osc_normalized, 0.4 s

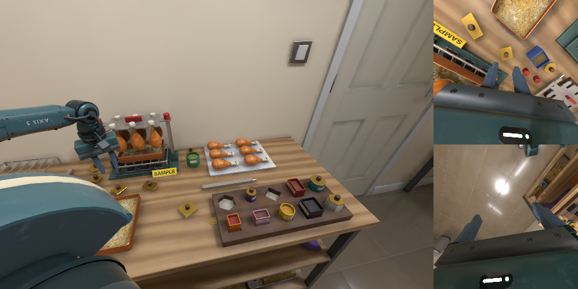R 330 -399 330, 0 0 -100, 0 100 0, 110. L 260 613 119, 0 0 -100, -93 36 0, 31. Base. Head 34 34. Camera 103 50 524, 68 46 -57, 56 -83 0

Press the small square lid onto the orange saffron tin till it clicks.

[0.000, 0.000, 0.000, 0.000, 0.000, 0.000, -1.00, -0.176, 0.367, -0.086, 0.128, -0.041, 0.062, 0.43, 0.000, 0.000, 0.000, 0.000, 0.000]
